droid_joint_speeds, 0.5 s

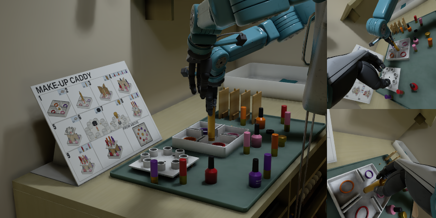R joints 59 -12 -87 52 31 -104 135, 458 0 124, 1 0 -100, 37 -93 0, 22, tips 14 27 125, 25 64 126, 7 65 125. L joints 66 82 -84 130 69 -41 8, 356 260 258, 0 0 -100, -71 71 0, 35, tips 15 -22 124, 24 -72 125, 6 -72 125. Torso joints 468. Base. Camera -208 1301 562, 52 -80 -28, -84 -54 -2

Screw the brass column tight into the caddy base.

[0.17, 0.67, -0.42, 1.11, -0.23, 0.76, -1.04, 0.70, 0.000, -0.003, 0.000, -0.001, 0.005, -0.002, 0.000, 0.006, 0.000, 0.00, 0.00, 0.00, 0.00, 0.00, 0.00, -0.01, 0.63, 0.000, 0.000, 0.000, 0.000, 0.000, 0.000, 0.000, 0.000, 0.000, 0.000, 0.000, 0.000, 0.000]
